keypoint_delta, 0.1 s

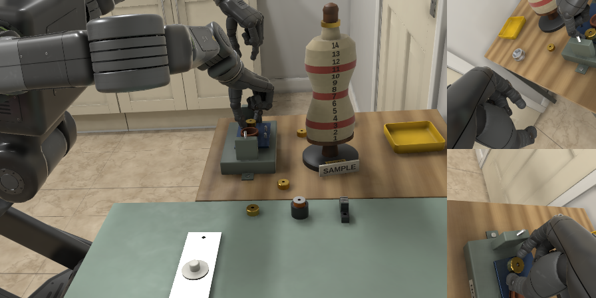R 12 459 958, -1 100 0, 75 1 66, 13, tips 16 27 124, 16 67 126, 7 44 69, -9 40 61, -21 40 55. L 17 379 1169, 0 100 0, -80 0 60, 16, tips 15 -25 124, 15 -68 125, 7 -44 74, -10 -40 66, -22 -39 59. Base. Camera 518, -5 48 88, 99 10 0

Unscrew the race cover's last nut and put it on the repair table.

R500500500490500511512500490t500500500i500500500m500500501r500500501l501500500 L500500500504500497496500503t500500500i500500500m500500500r500500500l500500500 B500500500
